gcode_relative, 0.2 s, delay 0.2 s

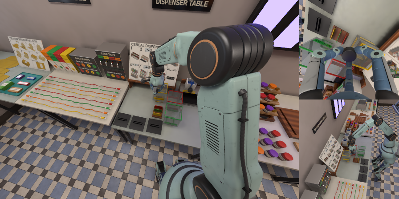R 505 126 183, 0 -1 -100, 95 -32 0, 30, tips 0 -24 145, 21 11 145, -19 11 146. Base. Camera 45 205 721, 58 -4 -81, -7 -100 0

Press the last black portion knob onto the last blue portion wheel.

G91 G1 X0.1 Y-57.9 Z4.0 A-0.3 B-7.5 C-6.7 S15.4
